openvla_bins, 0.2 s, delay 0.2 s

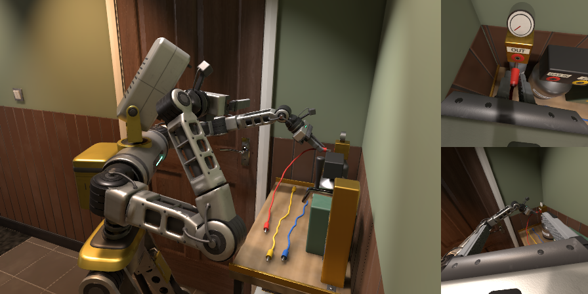R 18 -128 794, 56 -20 80, 82 23 -52, 110. L 412 3 1201, 74 67 3, -38 46 -81, 16. Base. Camera 621, 0 -95 -32

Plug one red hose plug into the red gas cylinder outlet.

128 128 128 128 128 128 255 135 129 125 126 128 128 0 128 128 128
